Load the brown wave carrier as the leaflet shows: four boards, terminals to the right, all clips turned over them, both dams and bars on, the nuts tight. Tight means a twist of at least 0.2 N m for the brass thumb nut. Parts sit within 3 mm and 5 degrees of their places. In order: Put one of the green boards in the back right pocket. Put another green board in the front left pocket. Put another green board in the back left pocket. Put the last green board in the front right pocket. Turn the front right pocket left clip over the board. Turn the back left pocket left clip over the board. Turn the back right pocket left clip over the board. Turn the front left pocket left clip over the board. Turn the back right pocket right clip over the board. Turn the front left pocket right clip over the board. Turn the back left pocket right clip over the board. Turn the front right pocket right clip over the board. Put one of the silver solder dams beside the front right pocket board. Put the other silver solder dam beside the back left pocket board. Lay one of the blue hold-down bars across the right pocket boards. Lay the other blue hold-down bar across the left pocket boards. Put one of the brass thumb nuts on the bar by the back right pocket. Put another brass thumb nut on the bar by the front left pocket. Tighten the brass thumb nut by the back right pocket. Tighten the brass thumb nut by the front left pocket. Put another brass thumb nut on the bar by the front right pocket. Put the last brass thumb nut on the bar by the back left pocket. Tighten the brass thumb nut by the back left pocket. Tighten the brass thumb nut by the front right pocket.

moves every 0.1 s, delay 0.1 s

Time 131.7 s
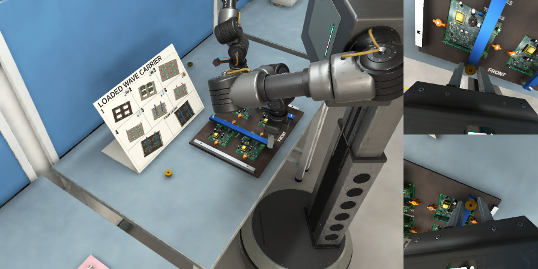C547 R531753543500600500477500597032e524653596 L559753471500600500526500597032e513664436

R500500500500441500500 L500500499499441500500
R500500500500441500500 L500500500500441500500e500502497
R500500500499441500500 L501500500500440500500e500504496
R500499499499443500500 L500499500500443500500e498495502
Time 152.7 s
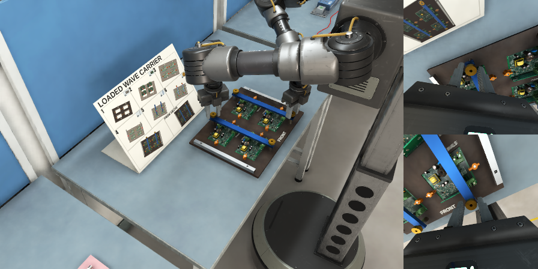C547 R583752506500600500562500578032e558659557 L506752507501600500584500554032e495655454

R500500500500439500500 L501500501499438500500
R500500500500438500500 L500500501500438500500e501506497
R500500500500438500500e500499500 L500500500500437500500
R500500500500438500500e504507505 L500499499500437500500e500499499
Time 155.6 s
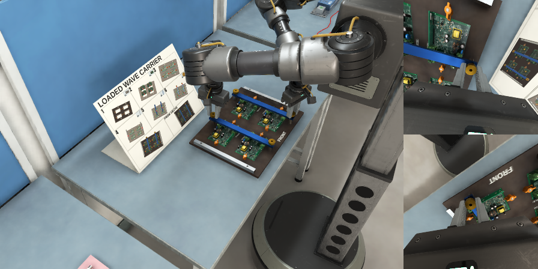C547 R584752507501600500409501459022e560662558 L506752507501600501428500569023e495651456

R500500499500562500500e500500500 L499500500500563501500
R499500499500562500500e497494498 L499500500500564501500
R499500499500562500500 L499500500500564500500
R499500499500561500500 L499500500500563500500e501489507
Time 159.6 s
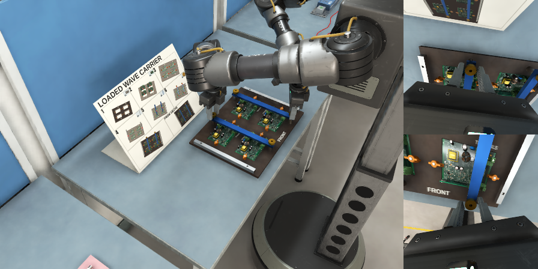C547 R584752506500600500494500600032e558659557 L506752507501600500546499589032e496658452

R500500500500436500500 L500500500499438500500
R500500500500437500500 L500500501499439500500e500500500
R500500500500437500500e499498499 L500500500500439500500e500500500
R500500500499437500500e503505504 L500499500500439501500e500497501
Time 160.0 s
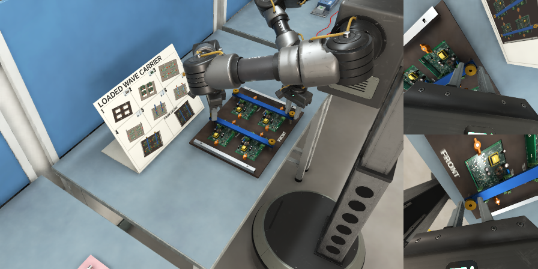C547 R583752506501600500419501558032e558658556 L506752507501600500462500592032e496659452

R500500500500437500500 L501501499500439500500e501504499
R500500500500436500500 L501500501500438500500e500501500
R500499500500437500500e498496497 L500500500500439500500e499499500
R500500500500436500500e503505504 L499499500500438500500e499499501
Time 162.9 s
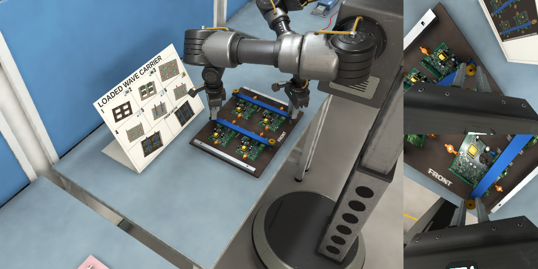C547 R584752507500600499498501600022e560662559 L506752507501600500509500600022e495643461

R499500500500563500500 L500500500500562500500e501502501
R499500500500564500500 L500500500500563500500e500501499
R499500500500564500500e498497496 L500500500500562500500e500500501
R499500500501564500500e495493495 L500500500500562500500e500501500
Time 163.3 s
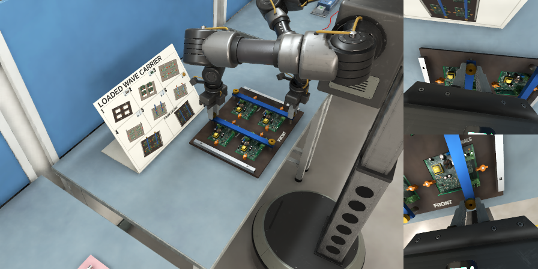C547 R584752506500600499576501565022e560663559 L506752507500600499582500558022e495643461

R499500500501564500500 L500500500500562500500e500501499
R499500500500564500500 L500500500500562500500e500499500
R499500500500564500500e500500500 L500500500500563500500e499499501
R499500500500563500500e497494497 L500500500500562500500e500499501
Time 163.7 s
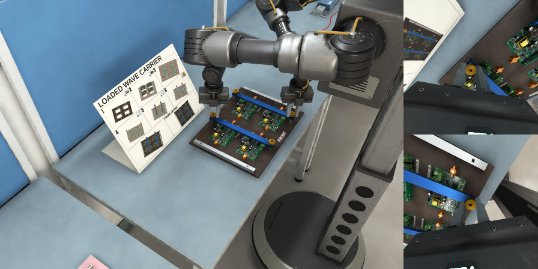C547 R584752506499600500598501482022e560663558 L506752507500600499597500475022e496643461

R499500501500563500500 L500500500500562500500e500499501
R500500500500561500500 L500500500500561500500e500501500
R500500500500549500500 L500500500500562500500
R500500500500533500500 L500500500500560500500
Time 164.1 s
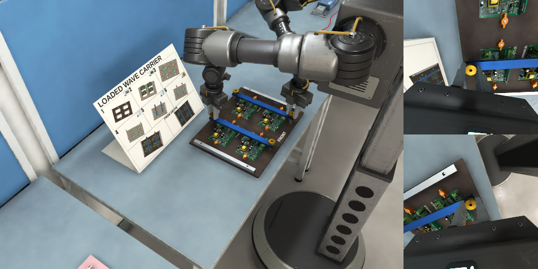C547 R584752506500600500555501416022e560663558 L506752507499600500544500410022e496643462

R500500500500516500500 L500500500500548500500
R500500500500506500510 L500500500500531500510
L500500500500516500500
hold
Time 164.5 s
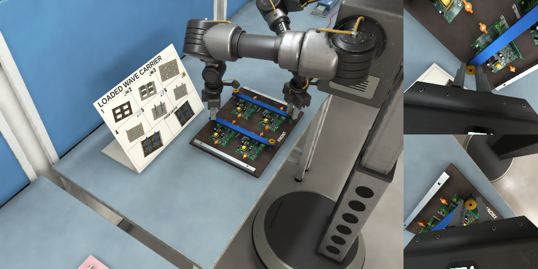C547 R583752506500600500542501409032e560664558 L506753507499600500496500400026e496639464

hold
hold
hold
R500500500500475500500e497495497 L500500500500475500500
R500500500500450500500 L500500500500451500500
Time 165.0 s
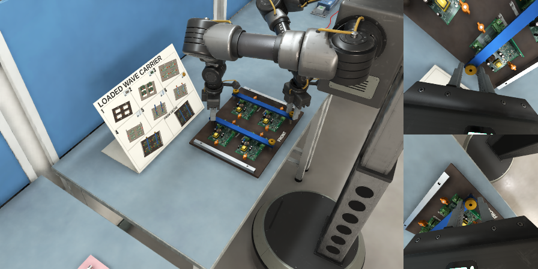C547 R584753507500600500551501414032e560663558 L506752507499600500506500400032e496640464

R500500500500437500500 L500500499500438500500
R500500500500436500500e496492497 L500500500500437500500
R500500500500437500500 L500500500500436500500
R500500500500436500500 L501500501500436500500
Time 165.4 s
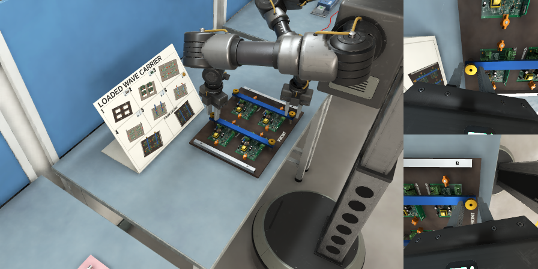C547 R583753506499600500599501486032e558660557 L506753507500600500581500441032e495647459

R500499500500437500500 L500500500500437500500
R500499500500437500500e501502503 L500501500500437500500
R501500500500436500500 L500500499500437500500
R501501500500436500500 L500500500500437500500
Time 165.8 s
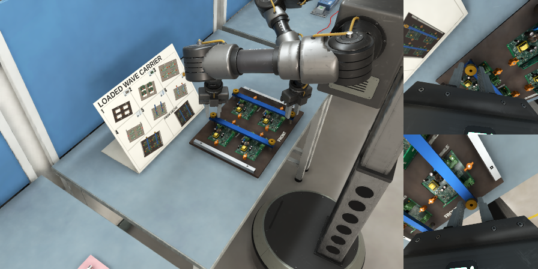C547 R584752506500600500574500568032e558660557 L506753507500600500597500526032e495654455

R500500500500437500500 L500500500500437500500
R500500500500437500500e501501503 L501500500499436500500
R500500500500436500500 L500500500499436500500e502506498
R500500500499436500500e501500502 L500500501500437500500e500501499
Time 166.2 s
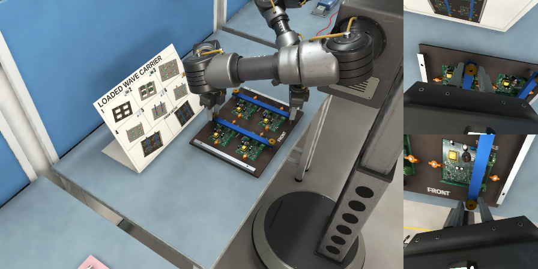C547 R584753506500600500495500600032e558660557 L506753507501600500542500591032e497659453

R500500500500436500500 L501500501500436500500e500501499
R501500500500437500500e501502501 L501500500500437500500e500502498
R500500500500436500500e503505503 L500500499500436500500e500501499
R500500500499437500500 L500500499500437500500e500501500
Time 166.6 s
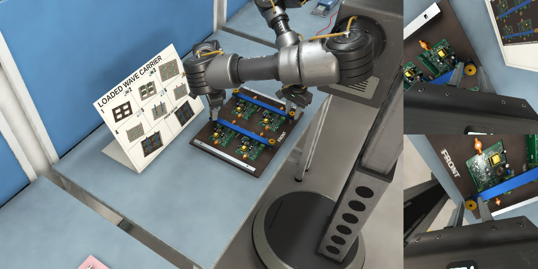C547 R584753506501600500419501558032e558660557 L506753507501600501455500589032e496659452

R500499500500437500500 L500500501500437500500e500501500
R500500501500436500500e497496497 L501500501500436500500e500499501
R500500500500437500500e502504502 L500500500500436500500e500500500
R500500500500436500500 L500499499500436500500e500499501
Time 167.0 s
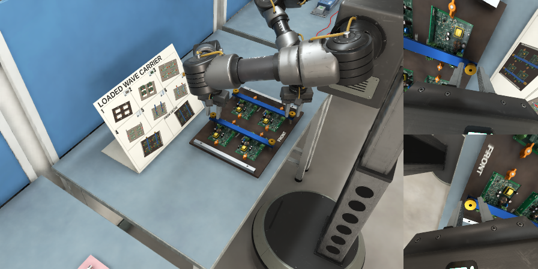C547 R583753507501600500403501474032e558659556 L506753507500600501402500522032e496659452

R501500500500436500500 L500500500500436500500e500500501
R500500500500439500500 L500500500500439500500e500499501
R500500500500452500500 L500500499500452499500
R500499500500468500468 L500500500500468499468
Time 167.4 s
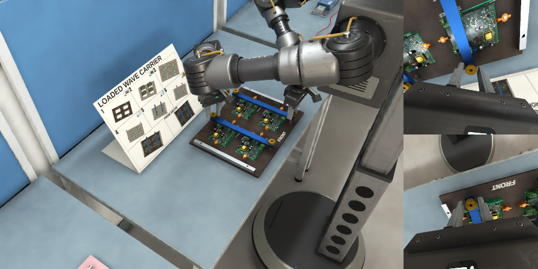C547 R584753507500600501453501412032e557657555 L506753507500600500417500444032e496659452

R500500500500484500500 L500500500500484500500
R500500500
hold
hold
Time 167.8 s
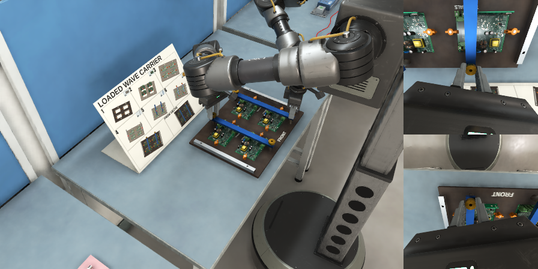C547 R584752507500600501466501406022e557657554 L506753507500600500426500433022e497661451

hold
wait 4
R500500500500524500500 L501499500500524500500
R500500500500549500500 L501499500500549500500
R500500500500562500500 L501499500500562500500e496483507
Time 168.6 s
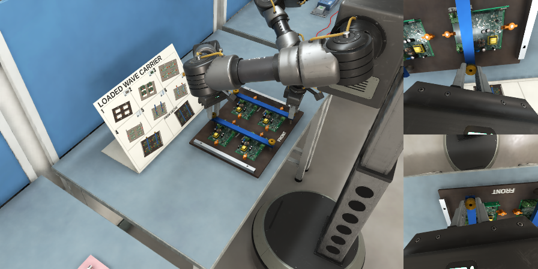C547 R584752507500600501438501421022e557658555 L506753507500600501409500459022e496659452

R500500500500564500500 L501499500500564500500
R500500500500564500500 L500499500500563500500
R500500500500564500500 L500499500500563500500
R500500500500564500500 L500499500500563500500e498481508
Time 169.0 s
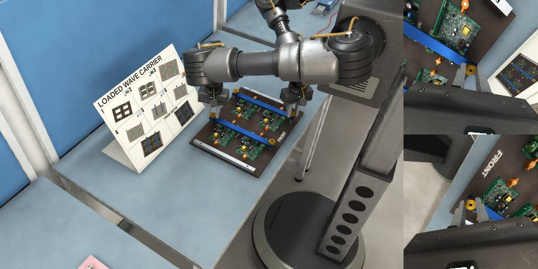C547 R584752507501600500400501498022e559662558 L506753507500600500410500544022e495653455

R500500499500564500500 L500499500500564500500
R500500499500563500500e499498500 L500499500500563500500
R499500499500563500500e497494498 L500499500500563500500
R499500500500563500500 L500499500500563500500
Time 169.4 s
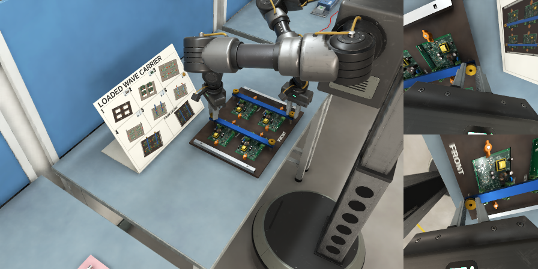C547 R584753507501600500436501577022e560662559 L506753507501600500478500598022e495646459

R499500500500563500500 L500499500500563500500e501490507
R499500500500564500500e502504502 L500499500500563500500e500497501
R499500500500563500500e497495497 L500499500500563500500e500499500
R499500500500564500500 L500499500500564500500e500498500
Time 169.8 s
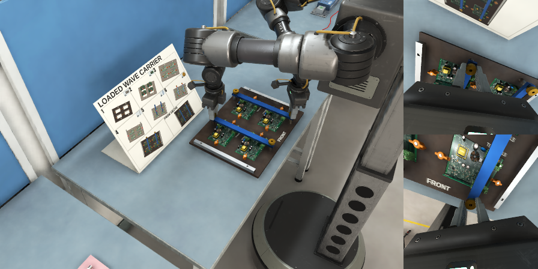C547 R584753507500600499519501598022e560663559 L506753507500600499562500579022e496643461

R499500500500564500500 L500499500500563500500e500500500
R499500500500564500500e502504501 L500499500500563500500e500500499
R499500500500563500500e497495496 L500499501500563499500e500499500
R499500500500562500500e496493496 L500499501500563499500e500499500
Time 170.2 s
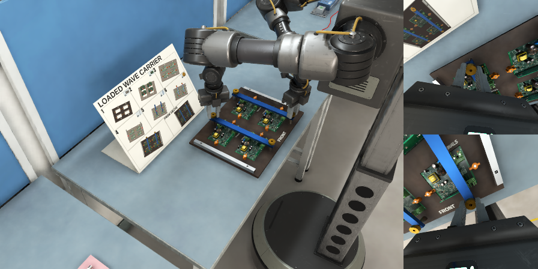C547 R584753506500600499588501547022e560663559 L506753506500600499600500503022e496643461

R499500500500564500500 L500499501500563500500e500500499
R499500500500564500500 L500499501500563499500e500499500
R499500500500564499500e499499498 L501499501500563499500e500499498
R500500500500564499500e497495497 L501499501500564500500
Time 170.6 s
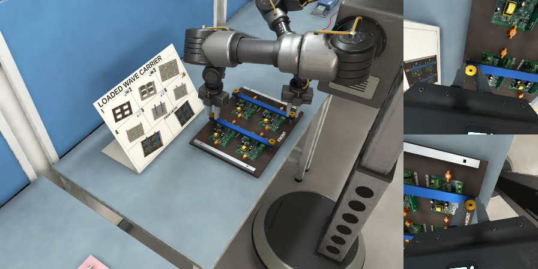C547 R584753506499600500592501461022e560663558 L506753507499600499565500424022e496643461

R500500500500561500500 L501499500500561499500
R500500500500547500500 L501499500500547499500
R500500500500533500510 L501499500500533500510
R500500500500516500500 L501499500500516500500
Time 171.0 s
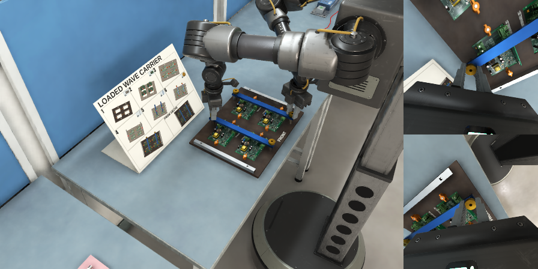C547 R584753507500600500547500412025e560663558 L506753507499600500503500400022e496639464

R500500500500506500500
hold
L500500499500500500500
hold
hold
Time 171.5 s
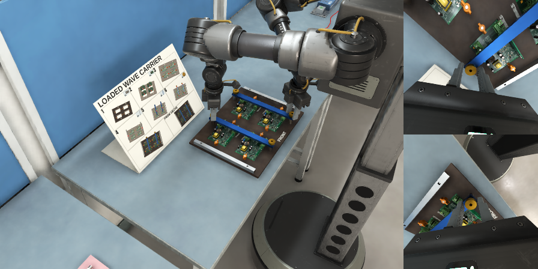C547 R583753507500600500542500409032e560664558 L506753507499600500498500400032e496639464

hold
R500500500500477500500e497494497 L500500500500477500500
R500500500500454500500 L500500500500454500500
R500500500500441500500 L500500500500442500500
R500500500500441500500 L500500500500441500500
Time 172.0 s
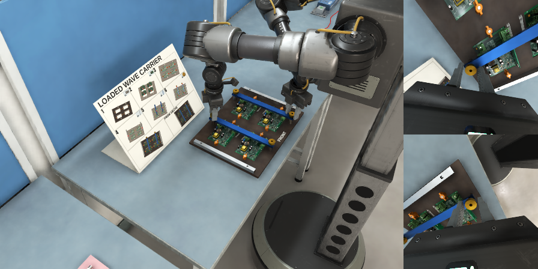C547 R584753507500600500574501433032e559662557 L506753507499600500537500407032e496643462

R500500500500441500500e496492496 L500500500500441500500
R500500500500441500500 L500500500500441500500
R500499500500441500500e499498500 L500500501500441500500
R501500500500441500500e503506504 L500500500500441500500
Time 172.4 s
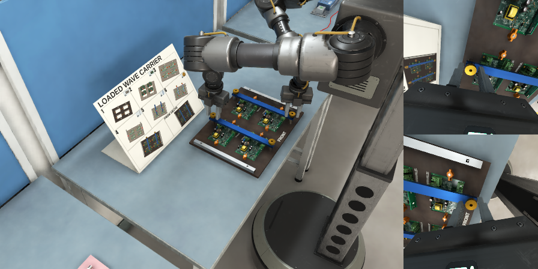C547 R583753507500600500600500510032e558659556 L506753507500600499593500464032e495649457

R501500500500441500500 L500500500500441500500
R500500500500441500500 L501500500500441500500
R500500500500441500500 L501500500500442500500
R500500500500441500500e501501503 L500500500500441500500
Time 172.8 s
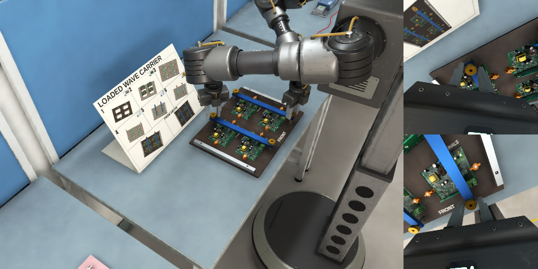C547 R584753507500600500560500580032e558659557 L506753507501600500589500545032e496656454

R500500500499441500500 L500500500500441500500
R500500500499441500500 L500500500499440500500e502507498
R500500500500441500500 L500500501499441500500e501503500
R500499500500441500500e498498497 L500500501500442500500e500500500
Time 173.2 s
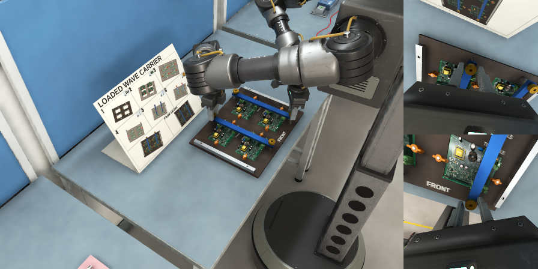C547 R583753507501600499482501598032e558658557 L506753507501600500527500596032e497659453

R500500500500441500500e503507504 L500500500500442500500e500501499
R500500500500441500500 L500499500500441500500e499498500
R501500500499442500500 L501500500500441500500
R500500501499442500500 L501500500500442500500e500500500
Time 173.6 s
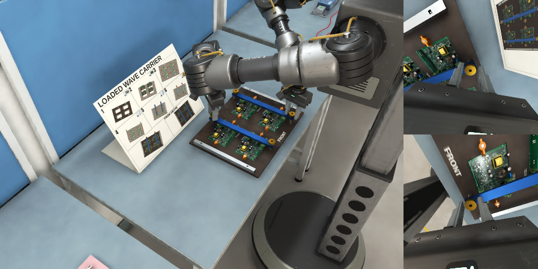C547 R583753506501600500415501553032e558659557 L506753507501600501448500585032e496659452

R500500500500441500500e502504502 L501500499500442500500
R500500500500443500500 L499499501500443500500e499496502
R501500500500455500500 L500501499499454500500
R500499500500469500468 L499499501500469500468
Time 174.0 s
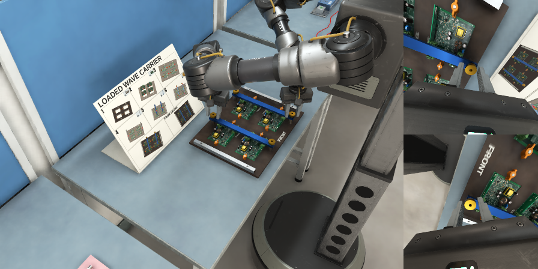C547 R584753507501600500403501477032e558659557 L506753507500600501403500522032e496659452

R500500500500483500500 L501500500500484500500
R500500500 L500500500500494500500
hold
hold
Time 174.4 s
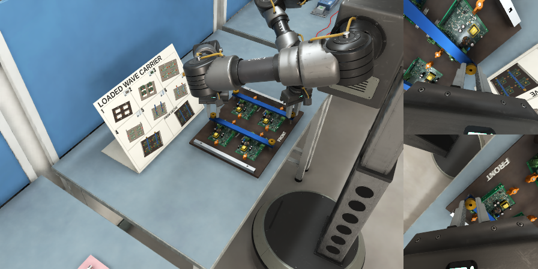C547 R584753507501600501410501457022e558659556 L506753507500600501400500502023e497660452

hold
hold
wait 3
R500500500500524500500 L500501500500524500500e498492503
R500500500500547500500 L500501500500548500500
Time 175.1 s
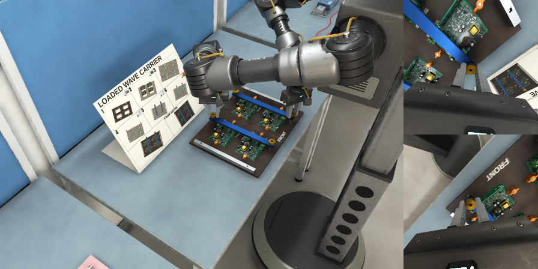C547 R584753507501600500406501467022e558659556 L506753507500600501401500512022e496659452

R500500500500559500500 L500501500500561500500
R500500500500560500500 L500501500500562500500
R500500500500560500500 L500501500500561500500e498484509
R499500499500560500500 L499501500500561500500
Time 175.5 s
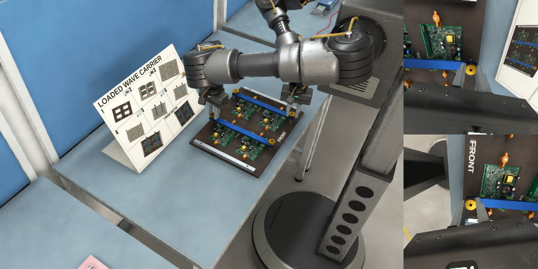C547 R584753507501600500412501548022e560663559 L506753507501600501444500583022e495653455

R499500499500560500500e501501501 L499501500500561500500
R499500499500560500500e498496499 L499501500500562500500
R499500499500560500500 L499501500500562500500
R499500500500560500500 L499501500500562500500
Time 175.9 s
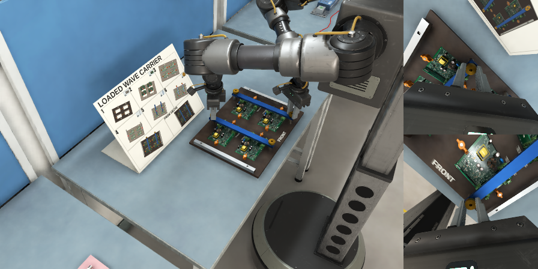C547 R584753507500600499476501597022e560663560 L506753507501600500526500597022e495647459

R499500500500561500500e503506501 L499501500500561500500
R499500500500561500500e497495497 L499501500500562500500e501492507
R499500500500560500500e496493496 L499501501500562500500e500499502
R499500500500559500500 L499501501500562500500e501503501
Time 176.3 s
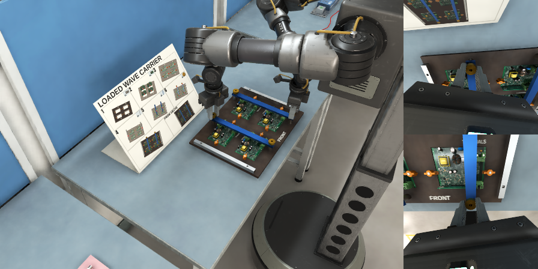C547 R584753506500600499556501583022e560663559 L506753506500600499590500543022e496643461

R499500500500554500500 L499501501500562500500e501501502
R499500500500547500500 L500501501500561500500e500501499
R499500500500538500500e499500499 L500501501500555500500e500501499
R499500500499531500500e495491496 L500501501500547500500e500502499
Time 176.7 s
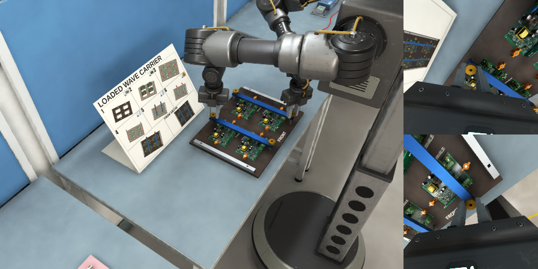C547 R584753507499600500595501532022e561664559 L506753506500600499593500463022e496644461

R499500500499522500500 L500501501500537500500
R499500500500515500500 L500501501500529499500
R499500500500508500500 L500501501500521499500
L500501501500515500500e500502499
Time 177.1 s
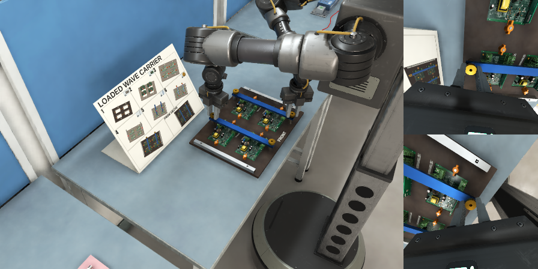C547 R584753507499600500599501510024e559662558 L506753507500600499570499429023e496643462

hold
hold
hold
R499500500500501500510 L500501500500502500510
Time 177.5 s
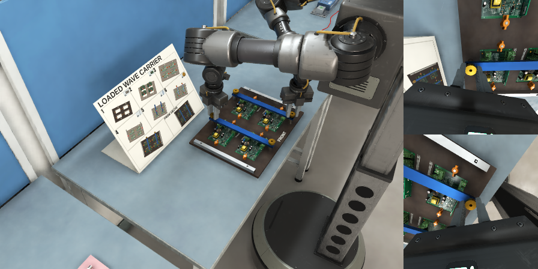C547 R584753507499600500600501510024e559662558 L506753507500600499566500424023e496644462

R499500500500501500508 L500501500500501500509
hold
L499500500501500500500
hold
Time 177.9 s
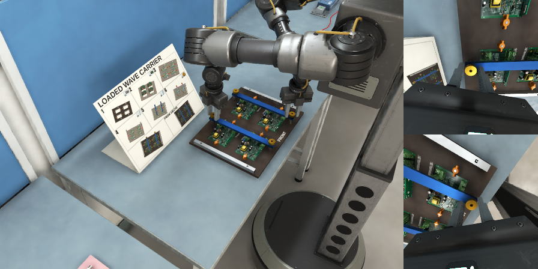C547 R583753507499600500600501509032e559662558 L506753507500600499565500424032e496644462

hold
hold
hold
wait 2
R500491500 L501489500
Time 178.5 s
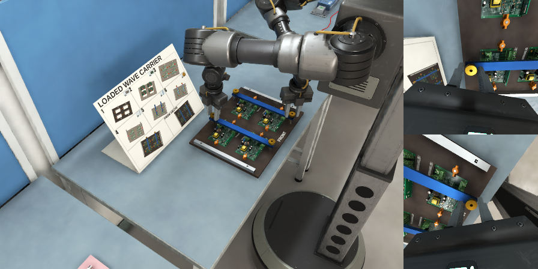C547 R583753507499600500600501509032e559662558 L506753507500600500565500424032e496644461

R501480501 L501479499
R501468510 L500471494
R502463523e490456513 L501471486
R502462538e495447527 L502470478
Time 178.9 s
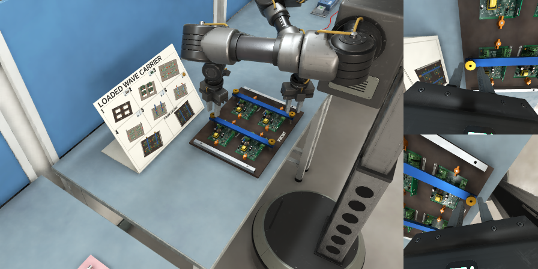C547 R584744509499600499600501509032e556652560 L506745505499600500565500424032e493636458

R504466548e505453545 L503471471
R505471555e518463561 L503472467
R505476558 L504475466
R505483557 L504479467
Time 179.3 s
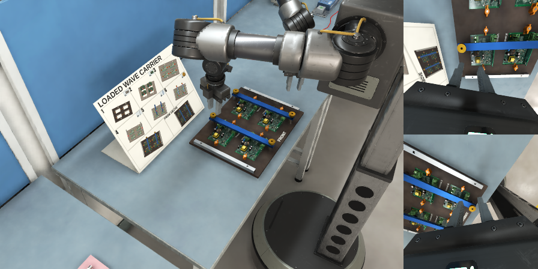C547 R585730529499600499600501509032e562635582 L507733493499600500565501424032e488627446

R505488553 L504483468
R504497541 L503490474
R502503529e534505535 L502497481
R501505515 L500500490500500499500
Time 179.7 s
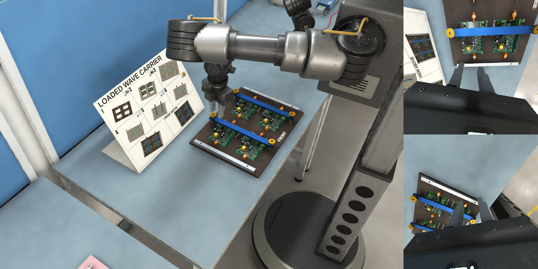C547 R587727548499600499600501509032e579632604 L508727482499600500565501424032e486623436

hold
L500500500
hold
hold
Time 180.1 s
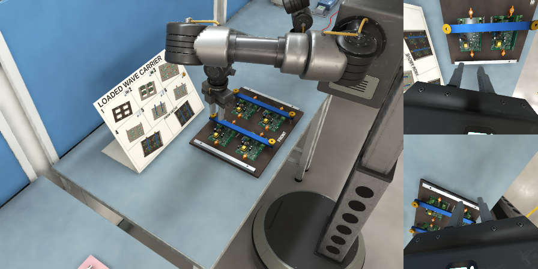C547 R587728550499600499600501509032e581633606 L508727480500600500565500424032e486623435

hold
hold
hold
hold
